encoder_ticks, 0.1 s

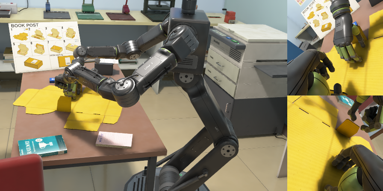R joints 48 13 -45 62 70 -71 -53, 537 -31 17, -3 1 -100, 18 98 0, 45, tips 15 16 124, 21 77 125, 4 76 125, -13 78 122, -28 80 110. L joints 49 38 -57 87 77 -44 -25, 550 97 83, 14 -20 -97, -53 81 -24, 16, tips 17 -25 107, 17 -68 108, 6 -43 74, -10 -40 66, -21 -40 59. Torso joints 433. Base. Camera 138 1577 762, 3 -91 -40, -100 -6 8
2591,2194,1532,2748,2840,1244,1440,45,15,16,124,21,77,125,4,76,125,-13,78,122,-28,80,110,2601,2479,1395,3040,2928,1550,1758,16,17,-25,107,17,-68,108,6,-43,74,-10,-40,66,-21,-40,59,433,0,0,2048

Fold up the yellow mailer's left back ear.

2587,2185,1524,2717,2834,1248,1427,51,13,17,123,21,77,125,3,88,129,-13,78,122,-28,80,110,2618,2535,1393,3088,2987,1502,1727,20,16,-23,106,16,-71,107,6,-43,74,-10,-40,66,-21,-39,59,433,0,0,2048
